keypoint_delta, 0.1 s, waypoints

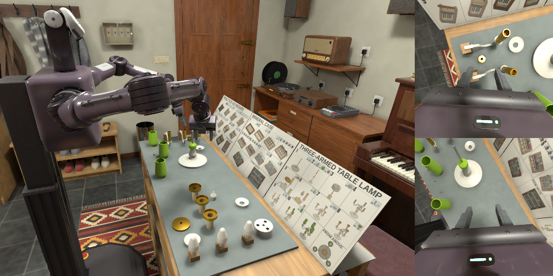R -10 458 1021, 5 89 45, 100 -1 -8, 54. L -139 574 1503, 32 95 1, 4 0 -100, 50. Base. Camera 714, 1 41 91, 100 -1 0

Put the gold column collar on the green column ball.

R523445424517509488511511456 L512571503509498504503498504 B500501500
